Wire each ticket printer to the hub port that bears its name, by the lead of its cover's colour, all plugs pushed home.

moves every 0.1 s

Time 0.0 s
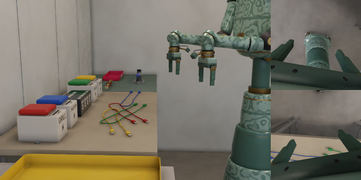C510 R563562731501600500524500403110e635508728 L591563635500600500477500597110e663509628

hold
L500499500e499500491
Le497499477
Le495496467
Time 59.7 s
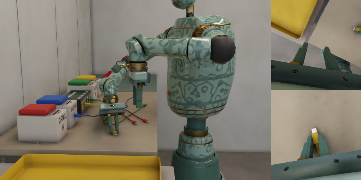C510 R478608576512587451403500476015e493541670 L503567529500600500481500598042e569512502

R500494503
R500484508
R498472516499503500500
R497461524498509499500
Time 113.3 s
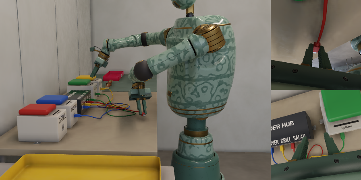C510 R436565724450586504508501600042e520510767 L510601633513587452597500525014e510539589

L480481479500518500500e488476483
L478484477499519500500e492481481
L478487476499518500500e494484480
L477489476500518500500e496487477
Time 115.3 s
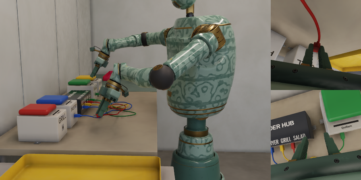C510 R436565724450586504508501600042e520510767 L459590581455587479543500410014e525539534

L477500478500519500500
L476501478500519500500
L475503479500519501500
L475505481500519501500
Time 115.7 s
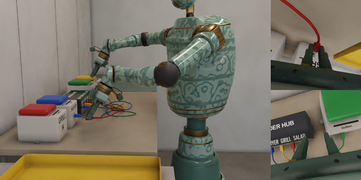C510 R436565724450586504508501600042e520510767 L449591572451587492516500401014e529536528

L475508484500519500500
L475511488500517500500
L477514493500511500500
L482514498
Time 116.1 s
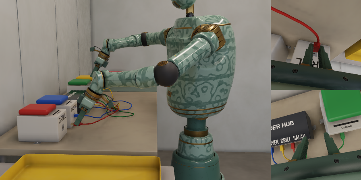C510 R436565724450586504508500600042e520510767 L439595567450587503494500400014e527536530

L490510500501501500500
hold
hold
hold
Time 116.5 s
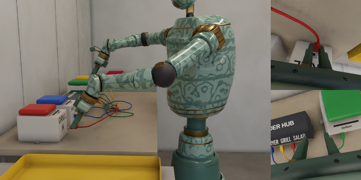C510 R436565724450586504508501600042e520510767 L435598566450587504492500400014e526537532

hold
L497501501
L493501501
L492500501
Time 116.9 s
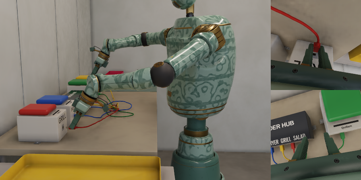C510 R436565724450586504508501600042e520510767 L434599567450587504492501400014e525537533

L493500501
L493500501
L493499500
L494499500
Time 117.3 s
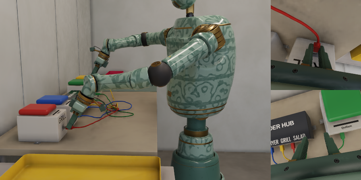C510 R436565724450586504508501600042e520510767 L430599567450587504492500400014e523537536

L494499501
L493499501
L492500501500501501500
L490500501
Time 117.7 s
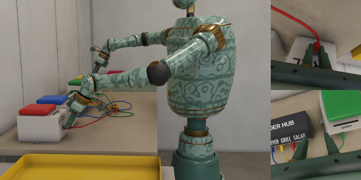C510 R437565723450586504508501600042e520510767 L428599567451587504492500400014e521537538

L490500501500500502500
L488500501
L486500501
L485500501500500503500
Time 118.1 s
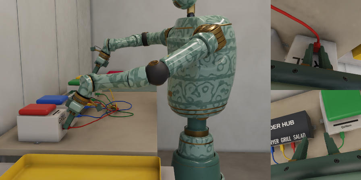C510 R437565723450586504508501600042e520510767 L427599567451587504492500400014e520537540

hold
L494500501500500502500
L500499501500500501500
L501499501
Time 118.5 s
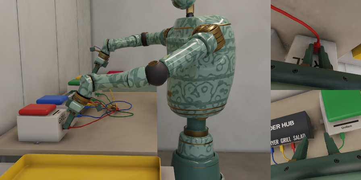C510 R436565724450586504508500600042e520510767 L427599567451587504492500400014e520537539

hold
hold
hold
L500499502501500500527
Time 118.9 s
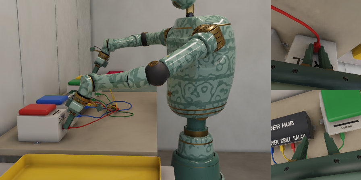C510 R436565724450586504508500600042e520510767 L427599567451587504492500400014e520537539

hold
hold
hold
L501500499
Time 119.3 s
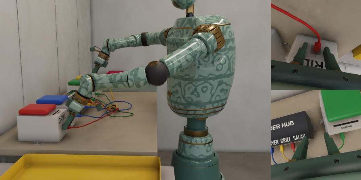C510 R436565724450586504508501600042e520510767 L427598568451587504492500400041e520537539

hold
L501498500
L505489500
L510478499
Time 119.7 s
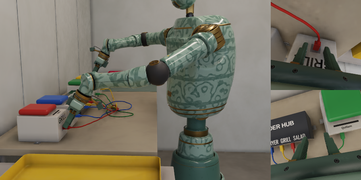C510 R436565724450586504508501600042e520510767 L428595567450587504492500400041e521536538

L519467498
L526459498
L531456498
L533460498
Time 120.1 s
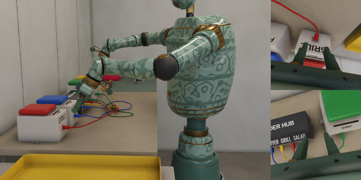C510 R436565724450586504508501600042e520510767 L438581566450587504492500400041e527530526

L528469498
L521480499
L511490500
L504497500
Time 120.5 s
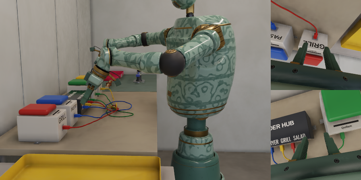C510 R436565724450586504508501600042e520510767 L447571566450587504492500400041e532525520

hold
hold
hold
hold
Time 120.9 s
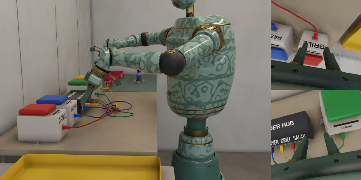C510 R436565724450586504508501600042e520510767 L447571566451587504492501400041e532525520

hold
hold
hold
hold
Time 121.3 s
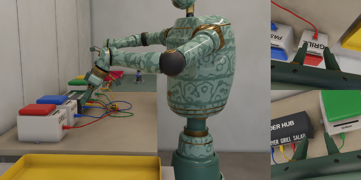C510 R436565724450586504508501600042e520510767 L447571566451587504492501400041e532525520

done
